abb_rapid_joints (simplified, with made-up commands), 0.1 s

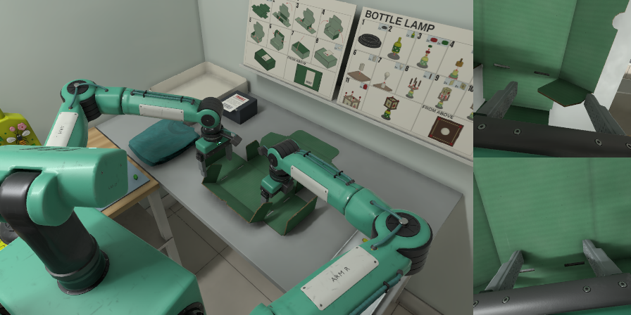R joints 93 26 -99 94 94 -74 -11, 601 -43 16, 3 14 -99, 98 -20 0, 90. L joints 104 38 -105 102 101 -82 -40, 577 166 78, -1 0 -100, -98 20 1, 101. Torso joints 447. Base. Camera -18 -377 837, 59 45 -67, 57 -82 -5
T_ROB_R: MoveAbsJ [92.9,25.5,-99.2,93.7,93.7,-73.9,-10.7], v10, fine, tool0;
T_ROB_R: g_MoveTo 89.9;
T_ROB_L: MoveAbsJ [104.4,37.8,-104.8,101.6,100.8,-82.2,-39.9], v10, fine, tool0;
T_ROB_L: g_MoveTo 100.7;
Set_torso [446.9];
Set_base [0.0,0.0,0.0];

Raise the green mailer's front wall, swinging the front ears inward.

T_ROB_R: MoveAbsJ [91.4,25.3,-100.2,93.5,92.3,-72.3,-11.5], v150, fine, tool0;
T_ROB_R: g_MoveTo 90.0;
T_ROB_L: MoveAbsJ [104.2,35.1,-104.7,96.0,101.0,-82.1,-42.7], v300, fine, tool0;
T_ROB_L: g_MoveTo 99.6;
Set_torso [444.3];
Set_base [0.1,-0.1,0.0];
